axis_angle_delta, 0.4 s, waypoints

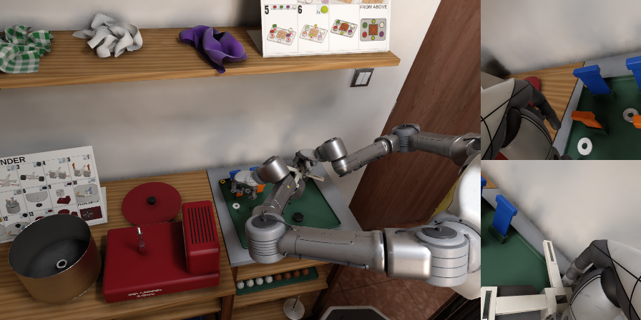R 629 -148 912, 1 4 -100, 96 -27 0, 18, tips 15 28 133, 17 77 135, 7 48 68, -11 46 60. L 718 123 912, 0 5 -100, -97 -23 -1, 22, tips 15 -23 122, 18 -76 123, 6 -47 81, -11 -43 71. Base. Camera 176 842 1915, 46 -58 -67, -74 -67 7

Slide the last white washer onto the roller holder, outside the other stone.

right position: 0.0 0.0 0.5; rotation: 0.09 -0.99 -0.06 0.1; gripper: 0.4; thumb: 0.1 4.0 -1.7; index: 0.6 -4.3 -1.9; middle: 0.0 0.0 0.0; ring: 0.0 -0.1 0.1
left position: 1.2 1.6 -4.6; rotation: -0.41 -0.18 0.90 5.3; gripper: 2.1; thumb: 0.0 -0.1 0.0; index: -0.1 -0.1 0.0; middle: 0.0 0.0 0.0; ring: 0.0 0.0 0.0
base: 0.0 0.0 0.0
